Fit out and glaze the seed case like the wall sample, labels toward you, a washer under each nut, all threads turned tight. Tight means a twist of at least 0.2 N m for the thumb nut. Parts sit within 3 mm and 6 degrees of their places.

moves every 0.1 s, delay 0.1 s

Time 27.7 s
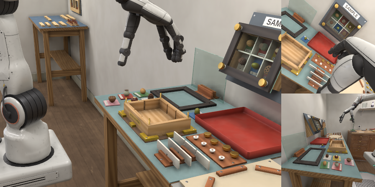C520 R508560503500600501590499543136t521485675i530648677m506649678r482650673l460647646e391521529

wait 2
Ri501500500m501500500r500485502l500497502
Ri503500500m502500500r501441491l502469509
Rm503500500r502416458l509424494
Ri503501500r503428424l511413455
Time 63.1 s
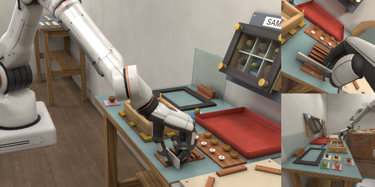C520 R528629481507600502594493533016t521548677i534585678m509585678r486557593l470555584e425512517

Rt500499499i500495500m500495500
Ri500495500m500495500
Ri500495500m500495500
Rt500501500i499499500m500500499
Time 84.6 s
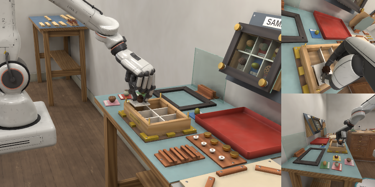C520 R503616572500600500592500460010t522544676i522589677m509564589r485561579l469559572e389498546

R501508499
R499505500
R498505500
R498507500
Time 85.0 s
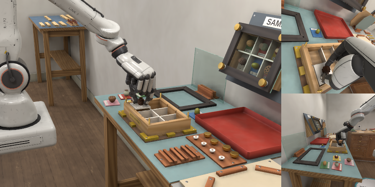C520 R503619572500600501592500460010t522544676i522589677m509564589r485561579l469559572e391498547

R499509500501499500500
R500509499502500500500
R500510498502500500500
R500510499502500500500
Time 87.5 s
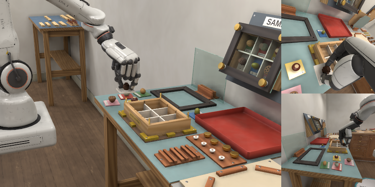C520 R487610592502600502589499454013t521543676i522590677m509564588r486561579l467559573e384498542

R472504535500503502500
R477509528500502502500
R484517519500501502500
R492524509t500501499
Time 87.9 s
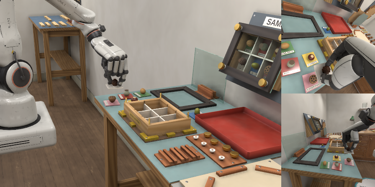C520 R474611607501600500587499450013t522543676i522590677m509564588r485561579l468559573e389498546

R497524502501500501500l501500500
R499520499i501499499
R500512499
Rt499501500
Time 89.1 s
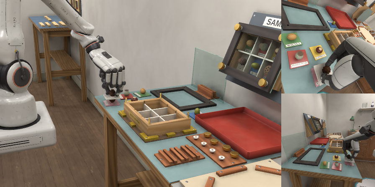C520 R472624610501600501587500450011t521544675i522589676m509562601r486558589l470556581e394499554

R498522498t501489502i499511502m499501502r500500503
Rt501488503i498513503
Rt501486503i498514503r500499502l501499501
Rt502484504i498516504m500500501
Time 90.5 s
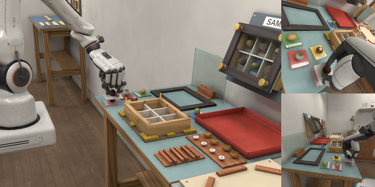C520 R473625610501600503586501449011t520544674i522590675m509562596r486558585l470557577e394499554

R498509497m500500496r499501496l500501497
R498496497
R499478497t501503500i500498500m500501497r500502498l500501498
R504462494i501496500m500502498l500501499
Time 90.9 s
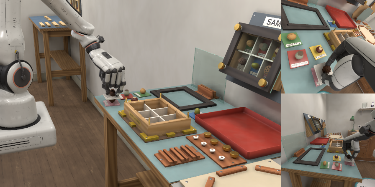C520 R472624610500600501586501449011t521544675i522591676m509562591r486559581l469559573e394499553

R509459486500499500500t501504500r500502499
R516471475i500495500
R523487464500498500500t500505499
R526499459t500506499i500494499
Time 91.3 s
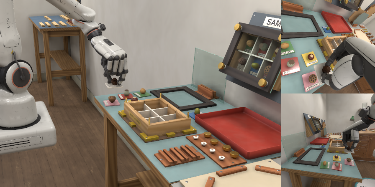C520 R476609604500600501587501450011t522545675i523590677m509564589r486560579l469560572e387498543

R527500457500498499500t500507499i501493499
R527501457500498499500
R527501457499498498500
R527501457499498498500t500508498i501491498
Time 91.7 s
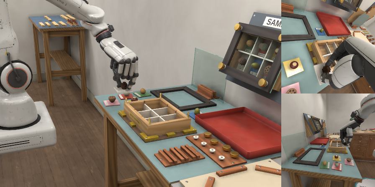C520 R488608586499600502589502454010t521545676i522590678m509564589r486561579l469560572e382499541

R527500457500498498500
R527501457500498498500
R527501457
R527501457499498499500
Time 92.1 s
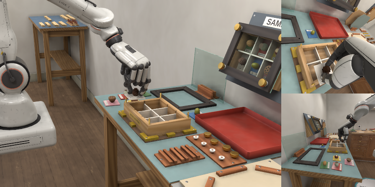C520 R500609568500600503590501457010t521545676i522589678m509564589r486561579l469560572e381499543

R527500457499498498500
R525500459499499498500
R522500464500499498500
R518500471
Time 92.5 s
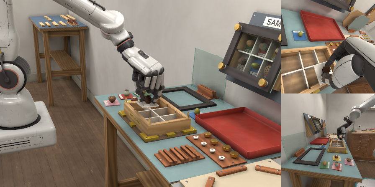C520 R511609549500600503591501460010t521545676i522589678m509564589r486561579l469560572e387498546

R513500479499499499500
R508500488499499499500
R503500495
hold
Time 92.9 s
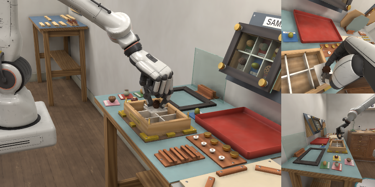C520 R517609540501600503592501461010t521545676i522589678m509564589r486561579l469560572e393498546

hold
hold
R496499507
R492499516
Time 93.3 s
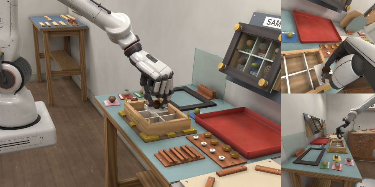C520 R517609539501600502592500461010t521545676i522589678m509564589r486561579l469560572e392498546

R488499525499501499500
R485500532
R482500539500501500500
R481500541
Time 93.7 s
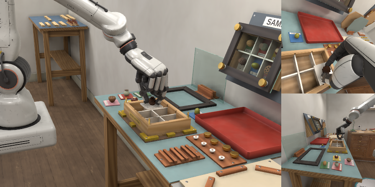C520 R513609550503600501592498460010t521545676i522589678m509564589r486561579l469560572e388498546

R481500540500501500500
R483502537
R487508528
R492514516501500501500
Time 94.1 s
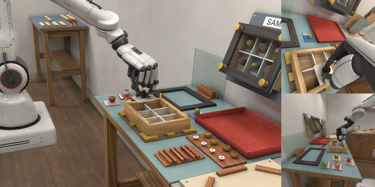C520 R505609567504600500591497458010t521545676i522589678m509564589r486561579l469560572e385498544

R496517507
R499514502501500501500
R500508500
R500502499
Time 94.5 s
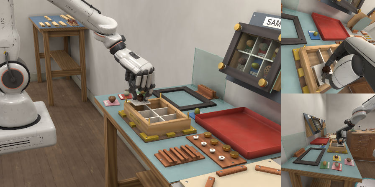C520 R503616572503600501591498458010t521545676i522589678m509564589r486561579l469560572e388498546

hold
hold
R500504499
R501508498501500500500
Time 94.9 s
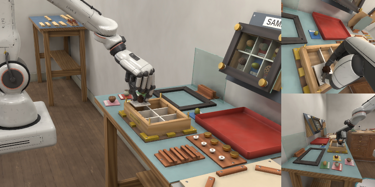C520 R503616572503600501591498458010t521545676i522589678m509564589r486561579l469560572e389498546

R500507499
R498505500
R497505500
R498507500
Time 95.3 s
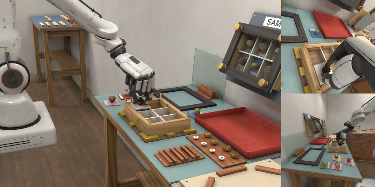C520 R503619572503600502591499458010t521545676i522589678m509564589r486561579l469560572e390498546

R500508500502500501500
R500509498503500502500
R500509497504500501500
R500510498504500501500
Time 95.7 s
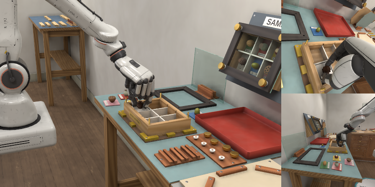C520 R503623572501600504591501458010t521545676i522589678m509564589r486561579l469560572e392498547

R500509499
R500508499
R500505499
hold
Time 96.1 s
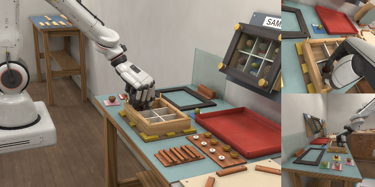C520 R503627571500600508591503458010t521545676i522589678m509564589r486561579l469560572e395499548

hold
Rt500504499i500495499
Rt500499500i500499500
Ri500501500
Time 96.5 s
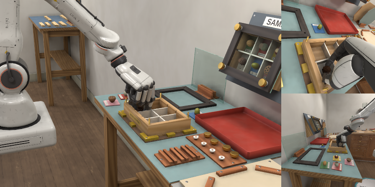C520 R503628571500600508591503458010t520545676i522589678m509564589r486561579l469560572e395499548

Rt500498500i500502500
Rt500497500i500503500
Rt500496500i500504500
Rt500495500i500505500
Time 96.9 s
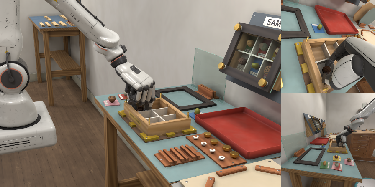C520 R503628571500600508591503458012t520544676i522590678m509564589r486561579l469560572e395499548

Rt500494500i500506500
Rt500493501i500507501
R499501500501500500500i500508501
R500500500t500492501i500509501
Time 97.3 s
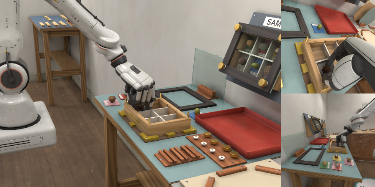C520 R503627571500600508591503458012t521544675i522590677m509564589r486561579l469560572e395499548

Rt500491501
R500499500t499491501i499510502
R500498501t499490501i499511502
R500496501t499490502i499511503
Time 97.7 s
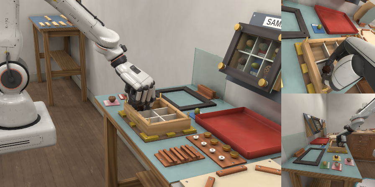C520 R503627571500600509591504458013t521543675i523591677m509564589r486561579l469560572e394499548

R500495500t499489502i499511502r501500500l499500500
R500491500i499510502
R499484500t499491502i499509501
R499477500r499500500l501500500
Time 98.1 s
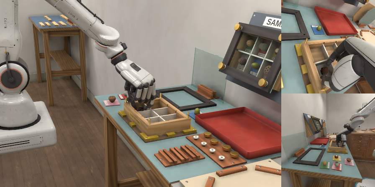C520 R503624571500600509591504458022t520537676i522597678m509564589r487561579l468560572e393498547

R500470499i499501500
R500472499t501502499i500494499m500499505r499499502l501500502
R500477500t501505499i500493499m500498510r500499505l502496505
R500487500t501505499m500497511r500496507l501498505
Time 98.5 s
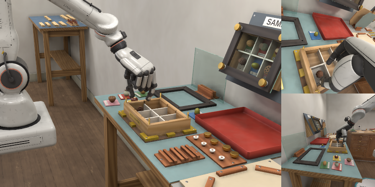C520 R503612571501600509591503458026t520534677i521599678m509563591r486560581l468559573e386498545

R500494500m500497506r500498508l501497507
Rt501501500m500499505
Rr500500506l500500503
Rm500500503r500500503l501500502
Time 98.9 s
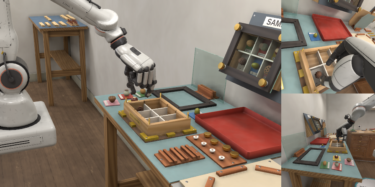C520 R503610571500600509591504458020t521537676i521597678m509560601r486557589l469556581e384498544

R497500503499500500500t500499500i500501500m500501503r500500503l501500502
R491500510499501500500r500500502l501500502
R483500520499502500500l500500502
R476499530498502500500t500499500m499501502l500500502
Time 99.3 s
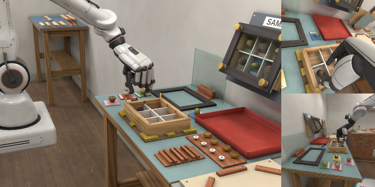C520 R500610575500600508590503457022t521536677i521598678m509561604r486557593l470556583e384498544

R470499537498502501500i500499500
R467500540498503501500
R467501541498503501500
R467501542498502501500
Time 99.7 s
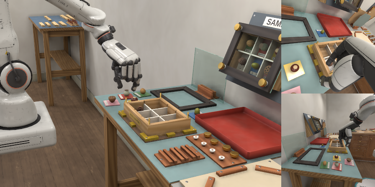C520 R487610591501600504588501453023t521536676i522598678m509561605r486557594l470556584e383499542

R468503540498502502500
R471506536499502502500
R479514526499501502500
R489523514
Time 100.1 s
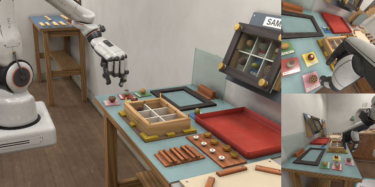C520 R474612608502600500587499450023t521536677i522598678m509561605r486557594l470556584e388498545

R496526505501500502500
R498522500
R499514499
R500506498
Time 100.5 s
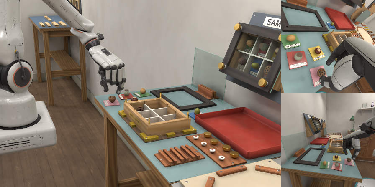C520 R472622610500600500586500450023t521536677i522598678m509561605r486557594l470556584e393499552

hold
R500499499
hold
R500503499
R500511499
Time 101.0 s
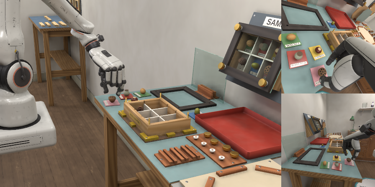C520 R472623610500600500586500450023t521536676i522598678m509561605r486557594l470556584e393499553

R500516499
R500516499
R500511499
R500505498
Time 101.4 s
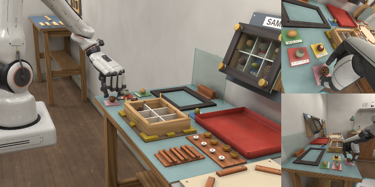C520 R472629610500600500586500450023t521536676i522598678m509561605r486557594l470556584e396499556

hold
R500499499
hold
Rt501505500i500494500
Rt500511500i500488500
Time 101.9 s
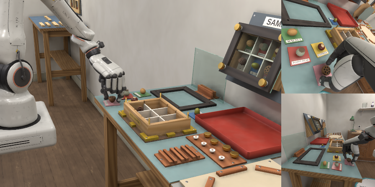C520 R472630610500600500586500450023t521536676i522598678m509561605r486557594l470556584e396499557

Rt500512500i500487500
Rt500501500i500497499
Rt501503499i501495498m500500498r500500498l501500499
Rt501507497i501492497m500499495r500500496l501500496
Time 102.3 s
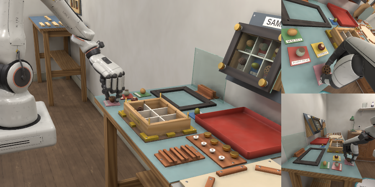C520 R472630610500600500586500450012t521542677i521590679m509561606r486557594l470556584e396499557

Rt501510497i501492498m500499495r500500496
Rt501511498i501491498m500500495r500500496l501501496
Rt501510498m500500495r500500496l501501496
Rr500500496
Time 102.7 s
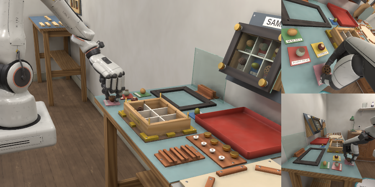C520 R472630610500600500586500450011t522543676i522589678m509561601r486557589l470556580e396499557

Rm500500496r500501496l500501497
R500494499m500500496r499501496l500501497
R500485499
R500473500m500500496r499501496l500501497
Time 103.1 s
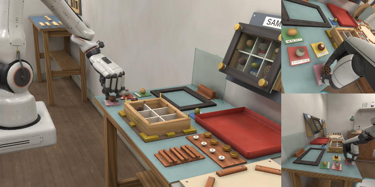C520 R472629610500600500586500450011t522543676i522589678m509561595r486557584l470558576e396499556

R500461499
R505457492m500501497r500502498l500501498
R513464479
R521476467500498500500m500502498r500502499
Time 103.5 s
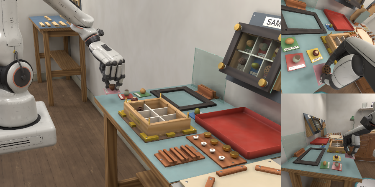C520 R473614608500600501586500450011t522543676i522589678m509562591r486558581l469559573e390498548

R525490459500498500500
R528498454500498500500r499502499
R529500454499498499500
R529499454499498499500
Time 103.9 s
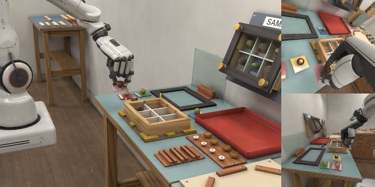C520 R483608592499600502588502453012t522543676i522589678m509564589r486560580l469559573e383499541

R528500453499498499500
R529501453499498498500
R528500454499498498500
R529500453499498498500
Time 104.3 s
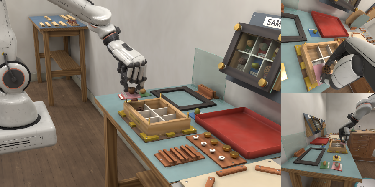C520 R496608572499600501590501456012t522543676i522589678m509564589r485561580l469559573e380499542

R529500454499498498500
R528500455499498498500
R527500456499498499500
R523503462499498499500
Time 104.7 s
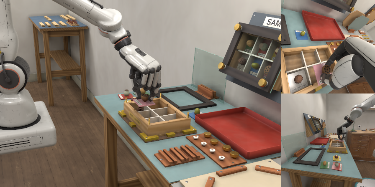C520 R509608552500600501591501460012t522543676i522589678m509564589r485561580l469559573e385498545

R517509472
R510514482499500498500
R504516493
R500513499
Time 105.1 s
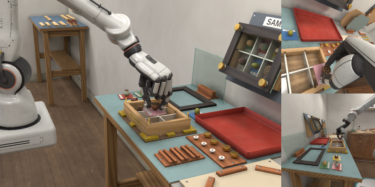C520 R517612539500600501592501461012t522543676i522589678m509564589r485561580l469559573e393498546

hold
R499501500
hold
hold
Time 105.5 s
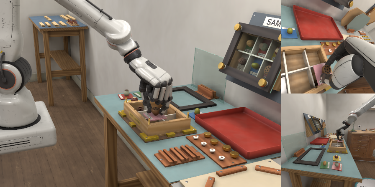C520 R517615539501600501592499461012t522543676i522589678m509564589r485561580l469559573e395499546

R500502502498499499500
R501505503497499499500
R501506502
R500506500499500500500
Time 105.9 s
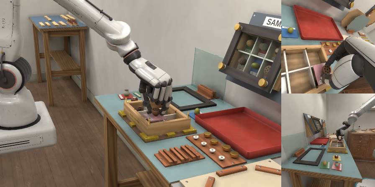C520 R517616539502600498592498462012t522543676i522589678m509564589r485561580l469559573e396499546

R498506498
R498507498
R499509498500500499500
R499510499501500498500
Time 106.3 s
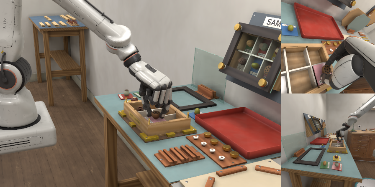C520 R517619539502600497592497462012t522543676i522589678m509564589r485561580l469559573e398499546

R499511500501500498500
R499511500501500498500
R499511500
R499509500500500499500
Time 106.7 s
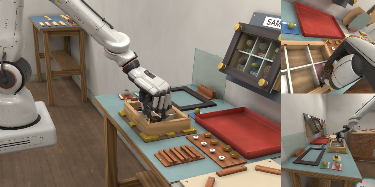C520 R517624539504600499592496462012t522543676i522589678m509564589r485561580l469559573e400499546

R499504500
hold
hold
Rt500507498i501493498
